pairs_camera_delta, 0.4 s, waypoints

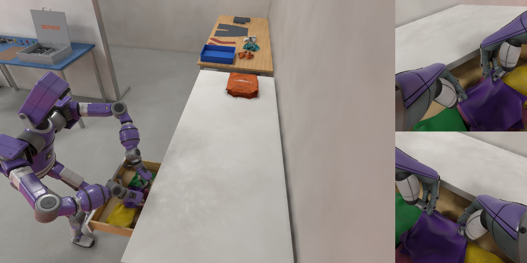R -355 402 1363, -14 52 85, 98 17 6, 0, tips 11 45 122, 22 55 126, 2 58 126, -12 48 121. L -338 344 1430, -24 87 44, -93 -34 16, 0, tips 11 -50 120, 20 -45 122, 3 -58 127, -13 -47 122. Base. Camera 1956, 2 -75 -66

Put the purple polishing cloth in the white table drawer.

R: position x=+2 y=+11 z=+8 rotation rx=-0.3 ry=+1.5 rz=-1.8 thumb thumb_x=+9 thumb_y=+28 thumb_z=-15 index index_x=-2 index_y=-21 index_z=-10 middle middle_x=+2 middle_y=-15 middle_z=-7 ring ring_x=+0 ring_y=+0 ring_z=+0 | L: position x=+2 y=+10 z=+10 rotation rx=-0.4 ry=+1.5 rz=-1.8 thumb thumb_x=+8 thumb_y=-22 thumb_z=-13 index index_x=-1 index_y=+11 index_z=-7 middle middle_x=+2 middle_y=+16 middle_z=-8 ring ring_x=+0 ring_y=+0 ring_z=+0 | base forward=+0 left=+0 turn_left=+0.0
